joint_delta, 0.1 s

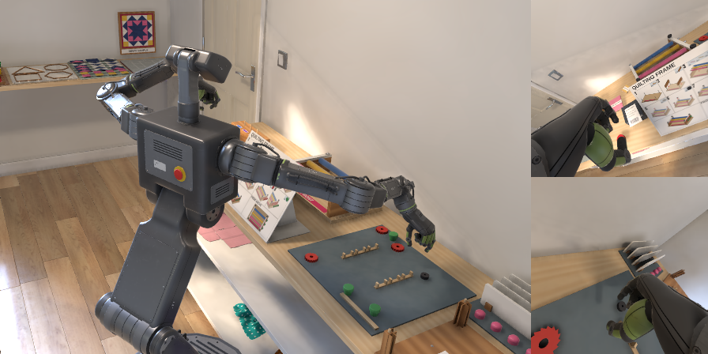R joints 66 67 -81 68 48 -76 95, 480 -621 891, -1 0 -100, 10 -100 -1, 27, tips 15 18 124, 15 76 125, 6 43 74, -10 40 66, -21 39 60. L joints 83 73 -49 126 87 -89 36, 400 267 1168, 0 -1 -100, -96 27 0, 16, tips 17 -26 107, 17 -69 108, 6 -44 74, -10 -40 66, -22 -39 60. Torso joints 460. Base. Camera -1070 -1050 1857, 74 51 -44, 59 -80 6

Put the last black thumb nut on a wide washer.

R457526500469510570482487t501514497i502485497m500500498r500501498l500500498 L500499500499500500500501t500500500i500500500m500500500r500501500l501500500 B500500500
